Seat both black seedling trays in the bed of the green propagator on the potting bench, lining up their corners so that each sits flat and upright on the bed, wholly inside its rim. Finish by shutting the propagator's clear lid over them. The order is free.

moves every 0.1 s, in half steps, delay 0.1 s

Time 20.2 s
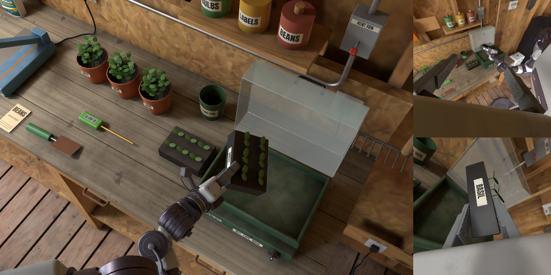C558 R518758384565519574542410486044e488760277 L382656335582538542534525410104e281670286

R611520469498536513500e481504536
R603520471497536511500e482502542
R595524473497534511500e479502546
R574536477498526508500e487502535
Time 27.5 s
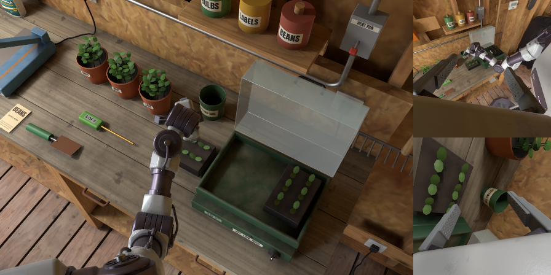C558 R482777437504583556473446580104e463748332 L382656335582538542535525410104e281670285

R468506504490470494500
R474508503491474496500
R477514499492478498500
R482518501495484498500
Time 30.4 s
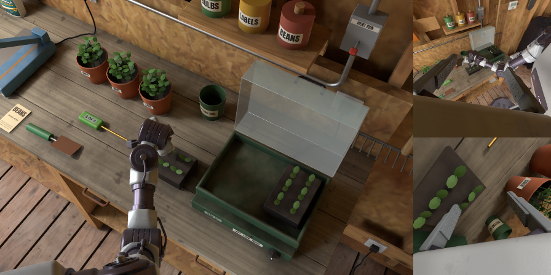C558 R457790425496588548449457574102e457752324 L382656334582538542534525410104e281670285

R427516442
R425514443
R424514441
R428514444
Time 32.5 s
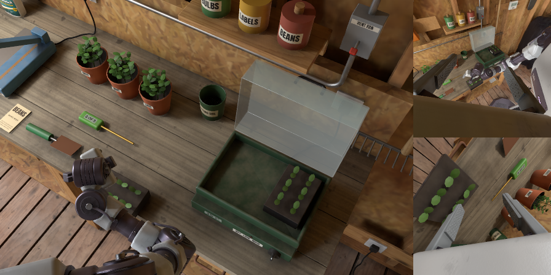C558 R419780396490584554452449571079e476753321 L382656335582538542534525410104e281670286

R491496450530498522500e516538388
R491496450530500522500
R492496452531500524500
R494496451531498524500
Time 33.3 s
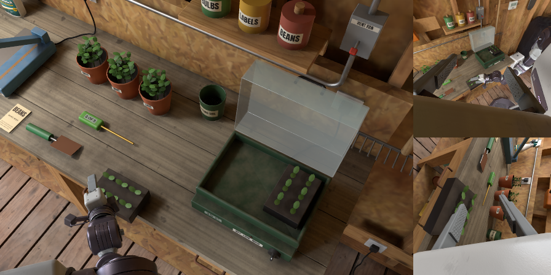C558 R416777377468548582473413541069e491759284 L382656335582538542534525410104e281670286

R496494447533498523500
R496496447530498522500
R498504451530498522500
R499520457529500520500
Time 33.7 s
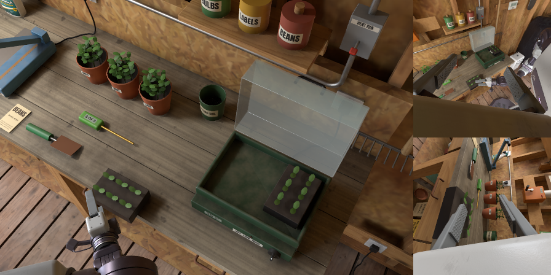C558 R415776367461523589487403520069e497757273 L382656335582538542534525410104e281670286

R500550475523500517500
R501576497516498512500
R504586511508498507500
R504582516505500504500
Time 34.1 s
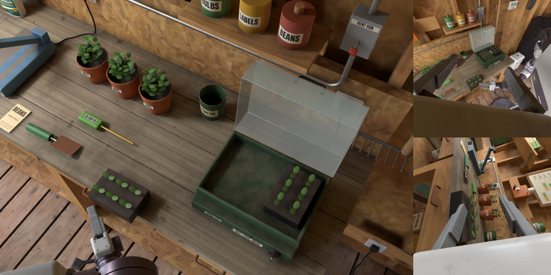C558 R414785362459504591499400504069e494758269 L382656334582538542534525410104e281670286

R505572513
R504562511503500501500
R504550507503500501500
R504540507501500502500
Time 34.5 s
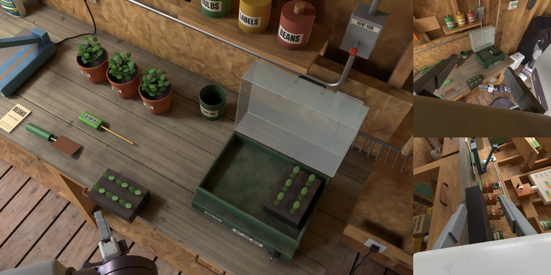C558 R415801365459500591501400500069e485760272 L382656335582538542534525410104e281670286

R502524504
hold
R502500499
hold
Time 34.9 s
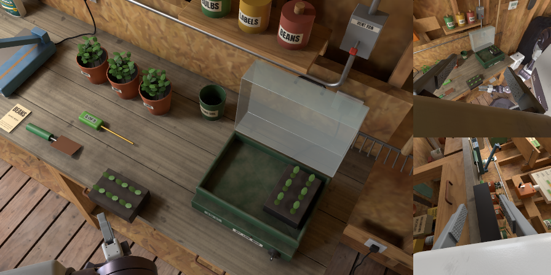C558 R415806366459499591502400500069e480761273 L382656335582538542535525410104e281670286

hold
R513498516
R525498532501502497500e510500526
R529498541e510500531
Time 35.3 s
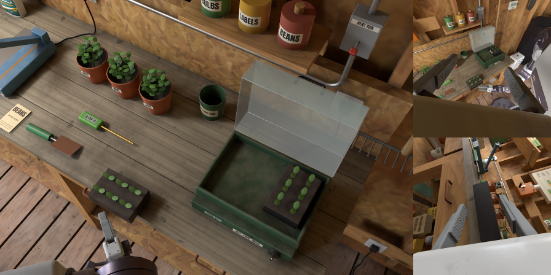C558 R416806368459499591502400500069e481761274 L382656334582538542534525410104e281670286

R526500536499502498500e509500525
R523500529500502500500e506502519
R515498519500502500500
R509498509
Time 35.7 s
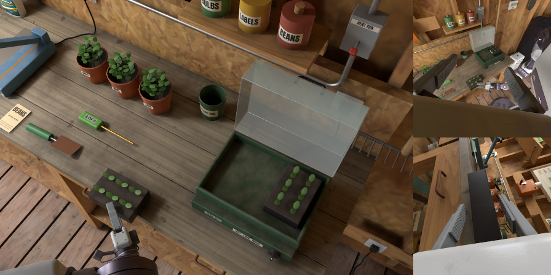C558 R421806375460500592500400500069e483761279 L382656335582538542534525410104e281670286

hold
hold
R503500501
hold
hold
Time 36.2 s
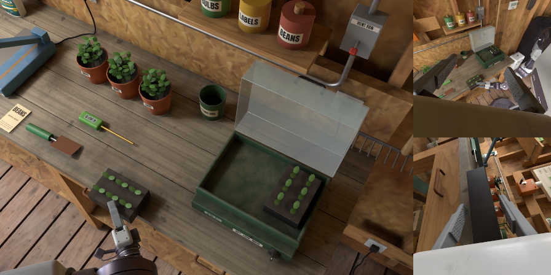C558 R422806376461500592500400500069e484761280 L382656334582538542534525410104e281670286

hold
R502498499500500500462
hold
hold
hold
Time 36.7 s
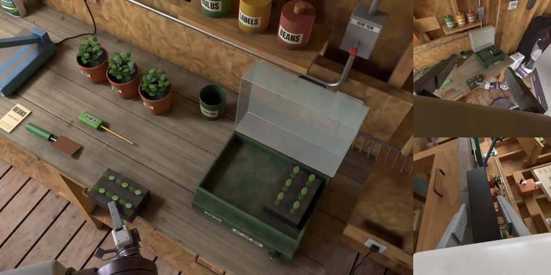C558 R422806376461500592500400500055e483761280 L382656335582538542534525410104e281670286

hold
hold
hold
hold
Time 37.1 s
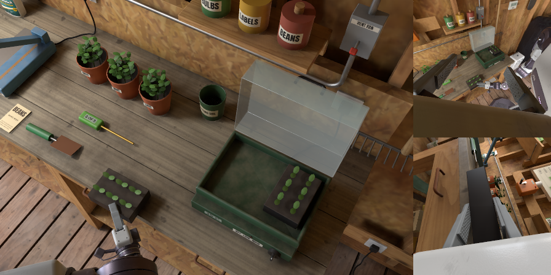C558 R422806376461500592500400500045e484761280 L382656335582538542534525410104e281670286

hold
R504488498
R503476496
R502460499
R502450499
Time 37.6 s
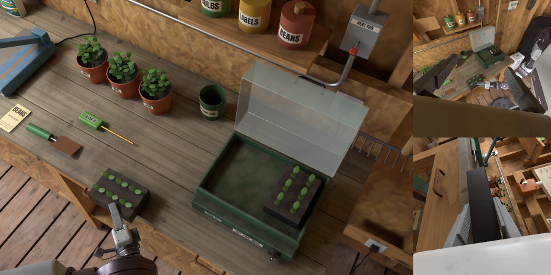C558 R422805376461501592500400501044e486761279 L382656335582538542534525410104e281670286

R502446499
R502450499
R502468499
R504486498
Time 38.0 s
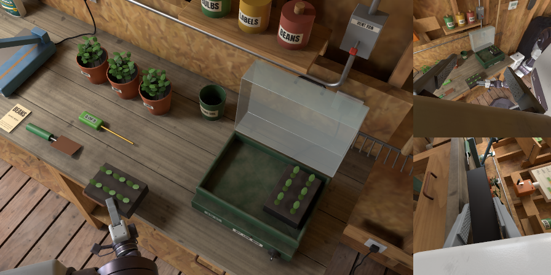C558 R422795376461501592500400501044e491759278 L382656335582538542534525410104e281670286

hold
hold
R502496499
R519486506504506503500
R550468516501518506500
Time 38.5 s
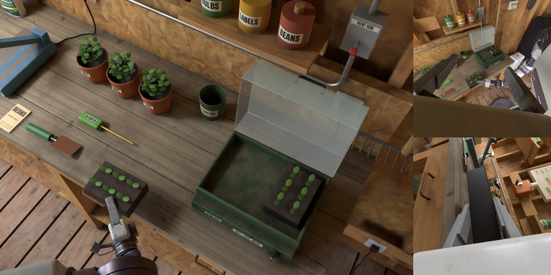C558 R422794376461501592500400501044e492759278 L382656335582538542534525410104e281670286

R577452524500528509500e516494487
R593440528500532512500
R601438531500534512500
R604438532500536512500
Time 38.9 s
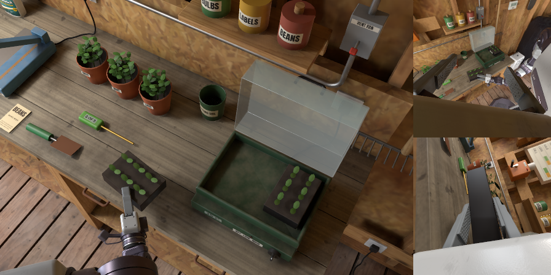C558 R438784381479500598507400502044e495758275 L382656335582538542534525410104e281670286

R601438531501536511500
R601436531501536511500
R601440529500536512500e495502507
R600444525500538512500e491504512
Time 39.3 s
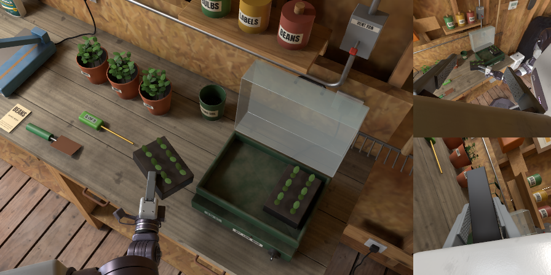C558 R459772388505501600516401501044e496758272 L382656335582538542534525410104e281670286

R596456520500536512500
R589468517500536512500
R583480514500536512500
R578490509500536512500
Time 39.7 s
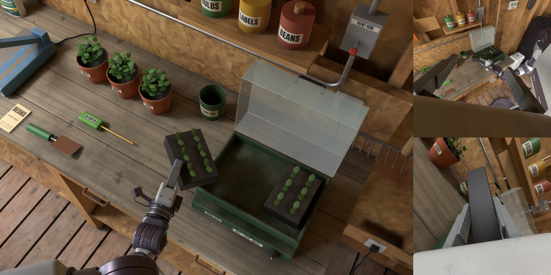C558 R478765392530505595525403498044e493759274 L382656335582538542534525410104e281670286

R575496507499536510500
R574500502497538511500
R574500502497538511500
R573500503500536512500
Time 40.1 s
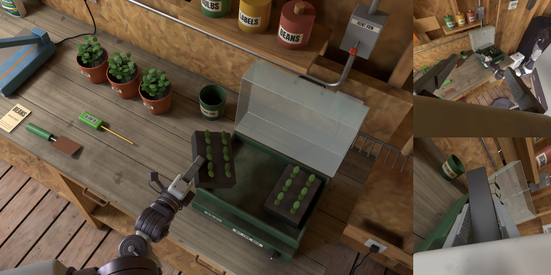C558 R493765394553511584532405492044e483761279 L382656335582538542534525410104e281670286

R571502504499536510500e442506544
R572502502497536511500e429504546
R571502500497536511500e431500554
R569500501499536510500e436494563
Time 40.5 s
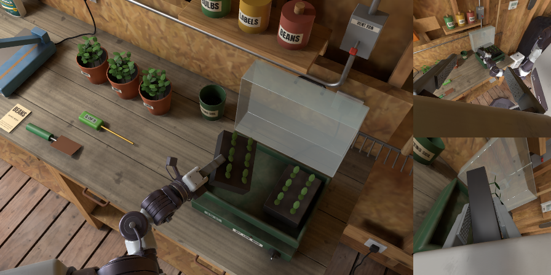C558 R508766394572518567537408486044e472762288 L382656335582538542535525410104e281670286

R567500502499534510500e437488569
R563502502499532510500e443484570
R552512499498526508500e461484562
R540526498498522505500
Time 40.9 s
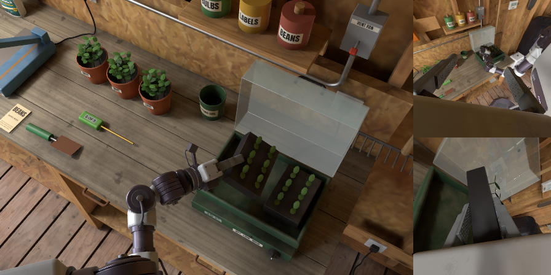C558 R521767395584526548540411478044e460761300 L382656335582538542535525410104e281670286

R527536499499514503500
R513542499
R505538497
R500532496
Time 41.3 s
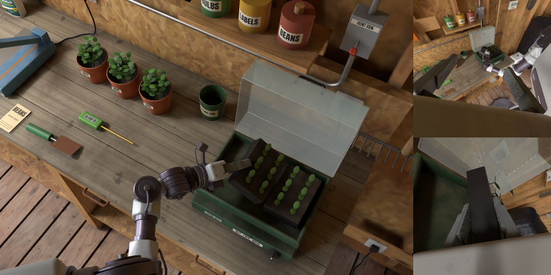C558 R526775395587528541540412475044e457759307 L382656335582538542534525410104e281670285

R498520496
R499508498
hold
hold
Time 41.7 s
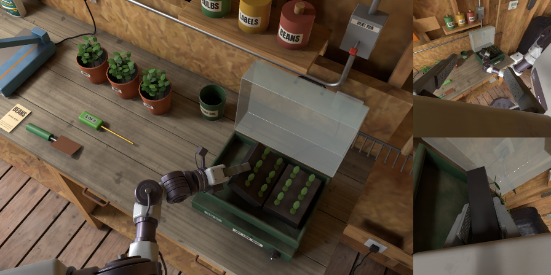C558 R526780395587528541541412475044e457759306 L382656335582538542534525410104e281670285

R501496497499500498500
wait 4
R502498499500500500540
R504498498500500500540
R503498496499500498540
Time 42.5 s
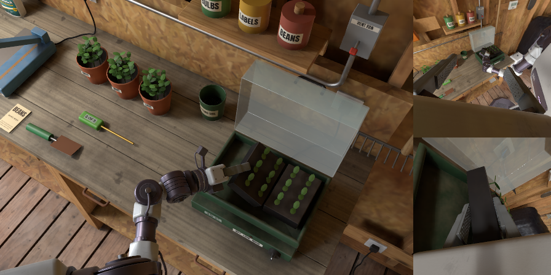C558 R526779395587529541541412476046e457759306 L382656335582538542534525410104e281670286

R503500496499500498540
R501500497500500500540
R502498499500500500535
hold
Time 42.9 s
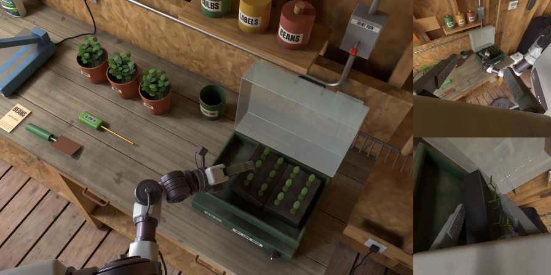C558 R526779395587528541540412476079e457759306 L382656335582538542534525410104e281670286

hold
hold
hold
R502498499501502502500
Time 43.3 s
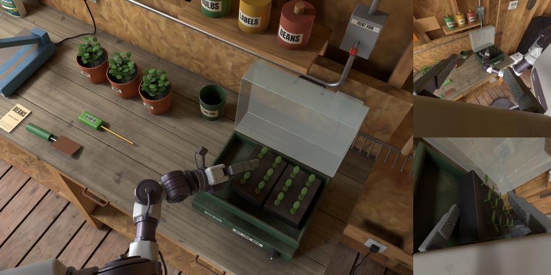C558 R526779395587529540540412476104e457759306 L382656335582538542534525410104e281670286

R501500502499502507500
R501502502500500512500
R499504503499500514500
R499504503499500514500
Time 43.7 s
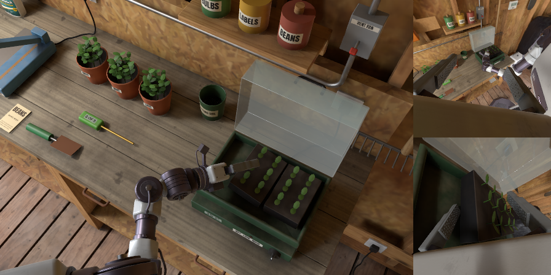C558 R526780396585533540545414476104e457759308 L382656335582538542534525410104e281670286

R499502503497500515500
R501504502497500515500
R499504503500502516500
R499502503500502516500
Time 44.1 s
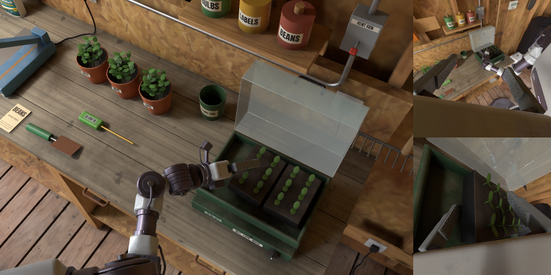C558 R525781397581543539554419478104e456758310 L382656335582538542534525410104e281670286

R499502503499500514500
R499504503499500514500
R501504502497500515500
R501504502497502515500
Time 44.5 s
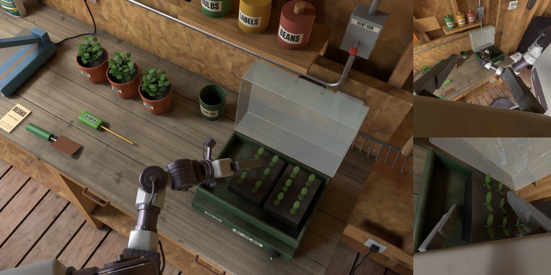C558 R525782398577552538562425478104e456757313 L382656335582538542534525410104e281670286

R499504503497502515500
R499504503499502514500
R499504503499500514500
R499502503499500510500e508494514
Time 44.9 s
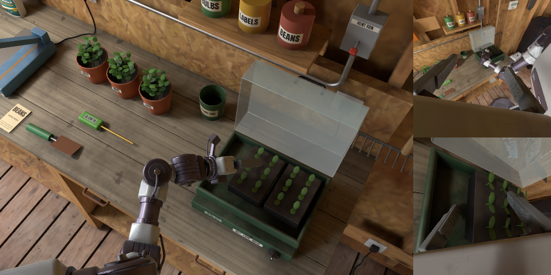C558 R525783398571560536569431478104e455755316 L382656335582538542534525410104e281670286

hold
hold
hold
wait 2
R487478501501498497460
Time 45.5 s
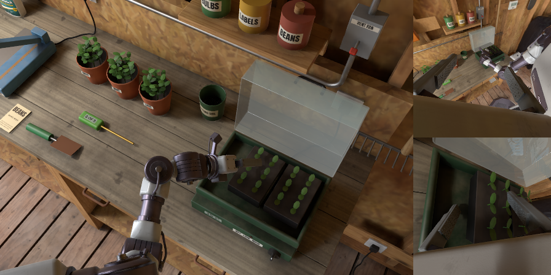C558 R524783399569562536571433479104e456755318 L382656335582538542534525410104e281670285

R471454505499492494460e458488512
R460430506494480485460e439484509
R464418501486470474460e445490496
R491424489472456458460e491510471
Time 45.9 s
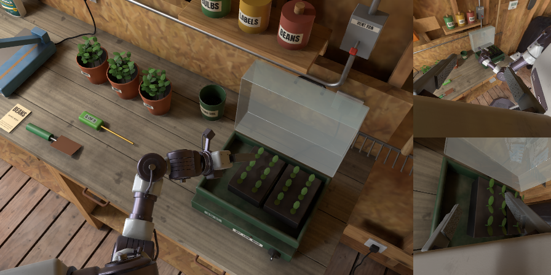C558 R519775400570560540569430485089e449753319 L382656335582538542534525410104e281670286

R522436479460444444460
R545448470449436432466
R554452470443434426500
R553454468440436421500
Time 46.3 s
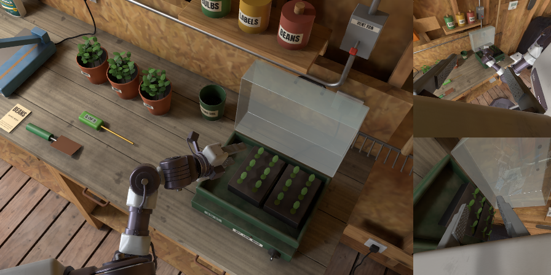C558 R521761397572546552538411526054e453757309 L382656335582538542534525410104e281670286

R550454470441438418500
R547454469442442415500
R544452469443444413500e652486395
R546454468445448409500e662464392
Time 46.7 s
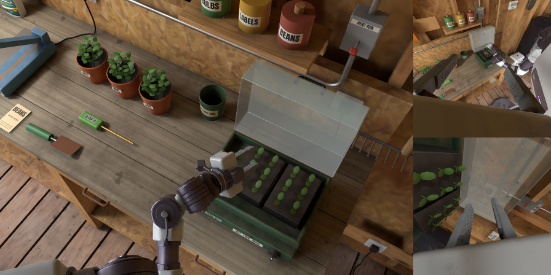C558 R531752391568531567469430564038e477762290 L382656335582538542534525410104e281670286

R549454469448450405500e669438393
R554452470451454403500e671410399
R561452478454458404500e667382417
R575456500454464409500
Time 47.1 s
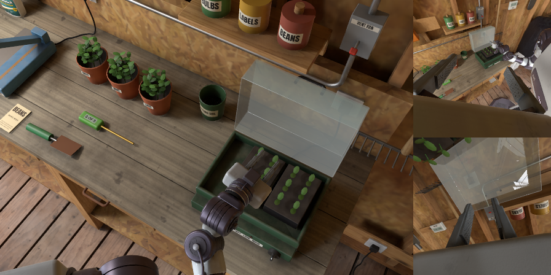C558 R540743384558518580420496559038e510750268 L382656334582538542534525410104e281670286

R590460523455472410500
R596466538458480416500
R596470541458484420500
R588472536458486420500
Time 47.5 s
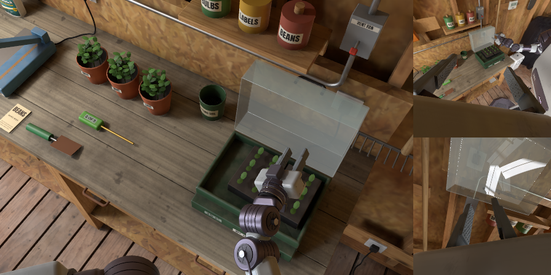C558 R558735388549511587429562532038e537725263 L383656334582538542534525410104e281670286

R578474530461488421500
R565478523466490430500e527456528
R557480521472492440500e514480525
R545484516478494455500e504496516
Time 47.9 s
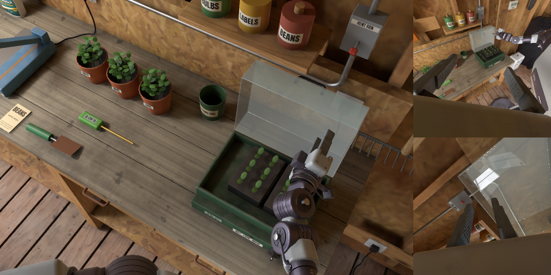C558 R574730395546510588471596505038e547710270 L383656335582538542534525410104e281670286

R535486515485496469500
R529492520493498483500
R525498529
R521500534
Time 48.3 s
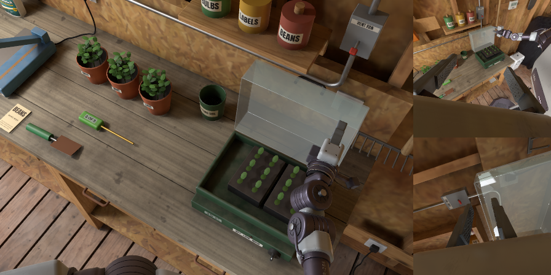C558 R583728399545509589495600492038e549708273 L383656335582538542534525410104e281670286

R518502533
R515500528
R514500522
R508498510
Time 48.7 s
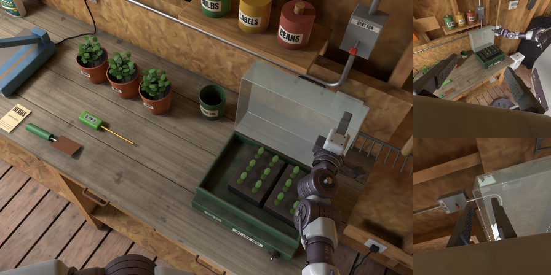C558 R587729407545509589496600492038e549708281 L383656335582538542534525410104e281670286

hold
hold
R498496496
hold
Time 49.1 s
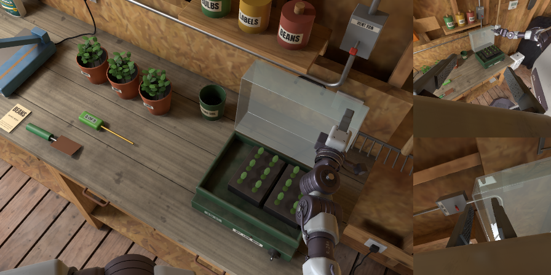C558 R588729409545509589495600492038e549708283 L383656335582538542534525410104e281670286

R496496497
R494496497
hold
hold
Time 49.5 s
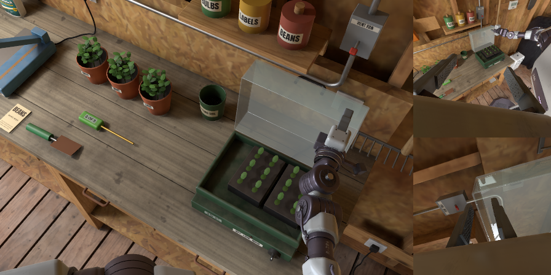C558 R588729409545509589495600492038e549708283 L383656335582538542534525410104e281670286

hold
R500496496500500500462
hold
hold
hold
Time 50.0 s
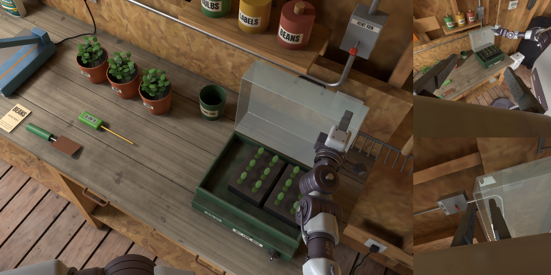C558 R588729408545509589495600492024e550707283 L383656335582538542534525410104e281670286

hold
hold
hold
hold
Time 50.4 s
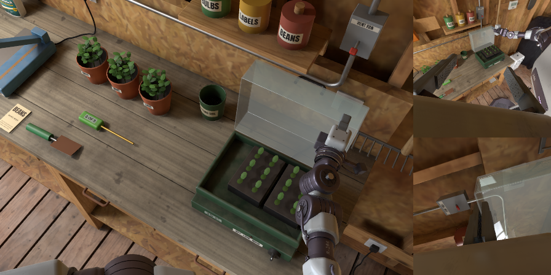C558 R588728408545509589496600493003e550707283 L383656335582538542534525410104e281670286

hold
hold
R492500490502500499500
R487498480509500495500
R478494464516500491500
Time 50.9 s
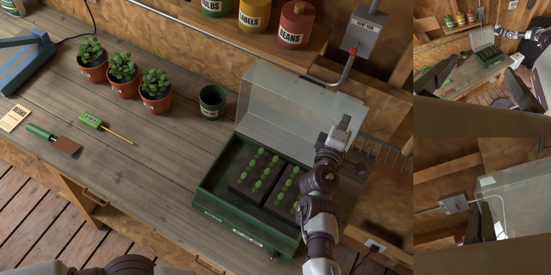C558 R588728408545508589496600493003e549708283 L383656335582538542534525410104e281670286

R471494452521500488500
R464496442525500484500
R462498439527500483500
R461502437529500482500
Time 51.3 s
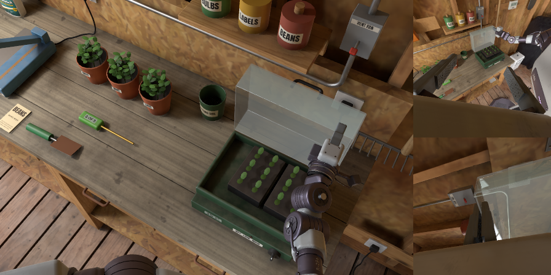C558 R583727400545492589504600507002e545716276 L383656335582538542534525410104e281670286

R461506437527500483500
R461510437529500482500
R462514439530500484500
R464516442527500483500
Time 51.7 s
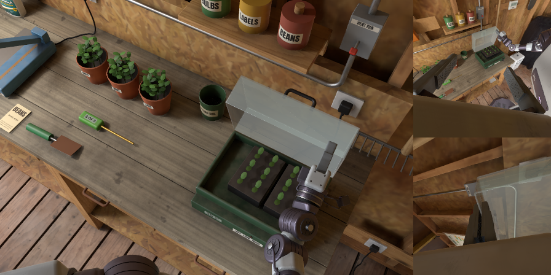C558 R576727388543468585516595527002e537728270 L383656335582538542534525410104e281670286

R466518446525500484500
R469520453522500486500
R472518458521502488500
R476516465518502490500
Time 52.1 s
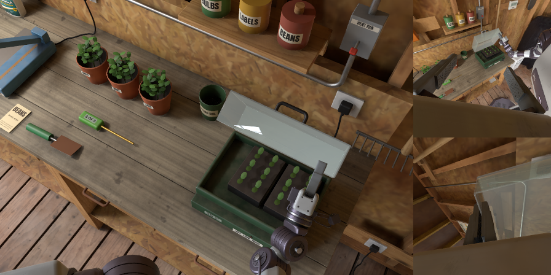C558 R569731377538449577526586544002e526739269 L383656335582538542534525410104e281670286

R480514472514502492500
R485510481511502494500
R490504490
R495500496
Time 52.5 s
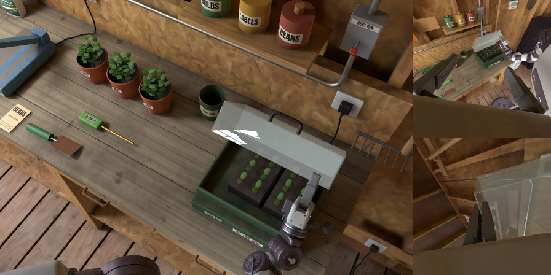C558 R566734371534439571531579553002e519745271 L383656335582538542534525410104e281670286

hold
hold
R495500496500502500540
R492504493500502500540
R487516480500502500540
